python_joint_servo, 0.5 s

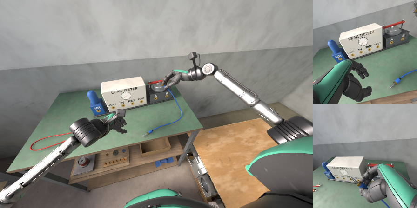R joints 37 56 -26 100 86 -52 35, 550 -199 1068, 0 73 -69, 100 1 1, 10, tips 15 34 124, 23 59 125, 6 58 125, -10 43 56, -22 41 51. L joints 28 41 -47 129 19 -77 78, 422 49 948, 5 -38 -92, -99 -15 0, 27, tips 15 -26 124, 23 -68 125, 6 -68 125, -10 -40 66, -21 -39 60. Torso joints 322. Base. Camera 105 -23 1383, 70 -20 -69, -26 -96 1
right.servo_j([0.639, 0.982, -0.458, 1.751, 1.498, -0.908, 0.605])
right.gripper.move(0.010)
right.move_thumb(0.015, 0.034, 0.124)
right.move_index(0.023, 0.059, 0.125)
right.move_middle(0.006, 0.058, 0.125)
right.move_ring(-0.010, 0.043, 0.056)
right.move_little(-0.022, 0.041, 0.051)
left.servo_j([0.480, 0.707, -0.826, 2.255, 0.337, -1.342, 1.353])
left.gripper.move(0.027)
left.move_thumb(0.015, -0.026, 0.124)
left.move_index(0.023, -0.068, 0.125)
left.move_middle(0.006, -0.068, 0.125)
left.move_ring(-0.010, -0.040, 0.066)
left.move_little(-0.021, -0.039, 0.060)
torso.move(0.322)
base.move(0.000, 0.000, 0.000)

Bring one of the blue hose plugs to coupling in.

right.servo_j([0.630, 0.979, -0.399, 1.671, 1.579, -0.890, 0.583])
right.gripper.move(0.000)
right.move_thumb(0.015, 0.049, 0.119)
right.move_index(0.022, 0.053, 0.123)
right.move_middle(0.005, 0.050, 0.121)
right.move_ring(-0.010, 0.042, 0.056)
right.move_little(-0.021, 0.041, 0.052)
left.servo_j([0.675, 0.335, -1.124, 1.954, 0.103, -1.664, 1.312])
left.gripper.move(0.028)
left.move_thumb(0.015, -0.025, 0.124)
